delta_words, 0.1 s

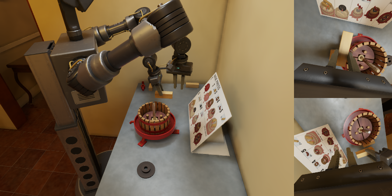R 125 450 740, 0 100 0, -93 0 37, 23. L 47 573 886, 26 96 -6, -20 -1 -98, 29. Base. Camera 783, -4 57 82, 100 7 0

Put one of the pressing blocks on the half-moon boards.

R near 1 L left 33 up 14 near 41 ccw 2 close 29 B500500500
